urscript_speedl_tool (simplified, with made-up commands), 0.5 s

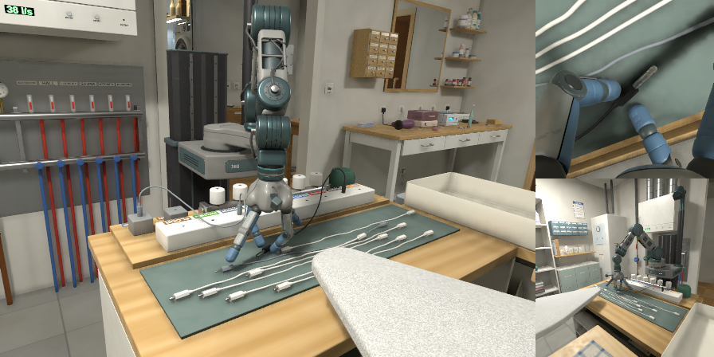R 15 376 757, 0 100 0, -79 0 62, 20, tips 0 -19 157, 124 0 138, 0 20 157, -124 0 138. Base. Camera 1180, 1 28 96, 100 -4 0

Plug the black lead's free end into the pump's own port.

speedl(in_tool([0.000, 0.000, 0.000, 0.00, 0.00, 0.00]), a=5)
rq_move(245)
set_thumb([0.000, 0.009, -0.002])
set_index([-0.009, 0.000, 0.007])
set_middle([0.000, -0.012, -0.004])
set_ring([0.007, 0.000, 0.006])
set_base([0.000, 0.000, 0.000])
